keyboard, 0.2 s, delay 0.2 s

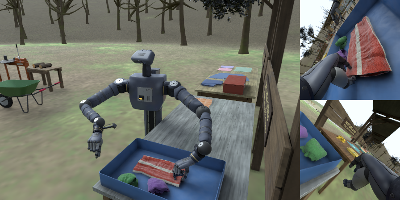R -323 699 989, 2 88 -47, 3 -47 -88, 26, tips 15 18 125, 15 75 125, 6 43 74, -10 41 66, -22 39 60. L 147 791 889, -16 96 -25, 99 15 -5, 14, tips 15 -27 124, 15 -68 125, 6 -44 74, -10 -40 66, -21 -39 59. Base. Camera 1616, -1 34 94, 100 2 0

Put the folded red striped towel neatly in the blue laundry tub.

R> x1 L> a3 x9 thumb 0 -2 0 index 0 3 0
